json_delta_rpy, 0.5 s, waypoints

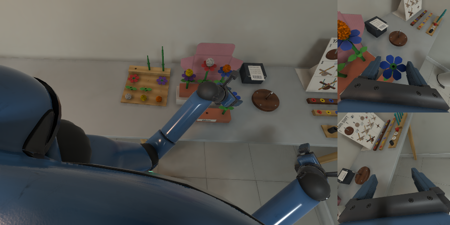R 454 -431 962, 71 -41 -57, -65 -70 -30, 94. L 593 -78 1005, 60 -49 -63, -64 -77 0, 69. Base. Camera 91 26 1604, 45 19 -87, 39 -92 0

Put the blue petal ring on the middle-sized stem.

{"right": {"position": {"x": 0.1, "y": 0.0, "z": 0.0}}, "left": {"position": {"x": -0.6, "y": -0.1, "z": -16.0}, "grip": 0.70}}
